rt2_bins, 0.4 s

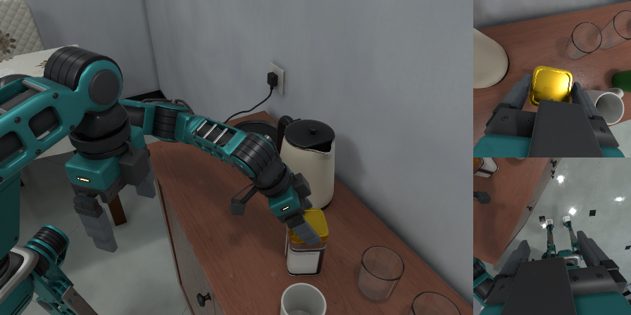R 408 39 328, 0 0 -100, 0 -100 0, 94. L 637 275 136, 50 19 -85, 35 -94 0, 81. Camera 684 -247 716, -27 73 -63, 94 33 -3

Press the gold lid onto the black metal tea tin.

0 128 128 128 128 128 128 0 128 128 119 128 128 126 62
